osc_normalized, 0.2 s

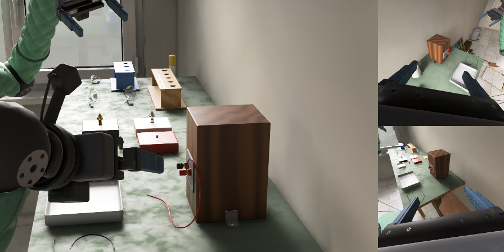R 551 -465 260, 50 76 -42, 87 -46 21, 110. L 561 234 339, 50 -73 -46, -86 -46 -21, 110. Base. Camera 532 -1154 537, 16 94 -31, 99 -16 0

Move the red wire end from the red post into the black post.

[-0.017, 0.000, 0.009, 0.000, 0.000, 0.000, -1.00, -0.018, 0.000, 0.009, 0.000, 0.000, 0.000, -1.00, -0.102, 0.000, 0.000]
